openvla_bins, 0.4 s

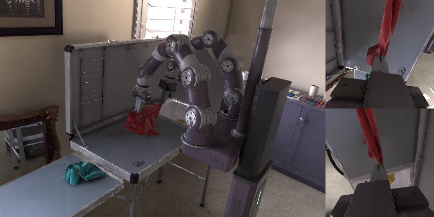R 6 -52 1710, -25 86 45, -77 -46 44, 2. L -129 6 1527, -21 84 50, 79 45 -43, 2. Base. Camera 1580, 11 -92 -37

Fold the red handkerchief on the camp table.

96 90 123 138 122 146 8 96 90 120 143 122 144 0 128 128 128
